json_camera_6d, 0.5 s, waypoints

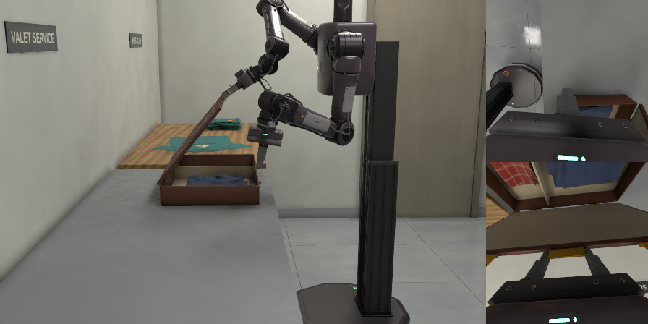R -71 -265 2172, -82 56 11, 1 21 -98, 70. L 56 5 1817, -17 95 26, -99 -16 -4, 0. Base. Camera 571, 0 -98 -21
{"right": {"position": [-0.071, -0.265, 2.172], "rotation": [0.573, 0.800, 0.178, 0.009, 0.211, -0.977], "gripper": 0.070}, "left": {"position": [0.056, 0.005, 1.817], "rotation": [-0.003, 0.263, -0.965, -0.986, -0.163, -0.041], "gripper": 0.000}, "base": [0.000, 0.000, 0.000]}

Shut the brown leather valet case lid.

{"right": {"position": [-0.012, -0.212, 2.183], "rotation": [0.618, 0.767, 0.170, 0.008, 0.210, -0.978], "gripper": 0.060}, "left": {"position": [0.056, 0.006, 1.817], "rotation": [-0.003, 0.263, -0.965, -0.986, -0.163, -0.042], "gripper": 0.000}, "base": [0.000, 0.000, 0.000]}
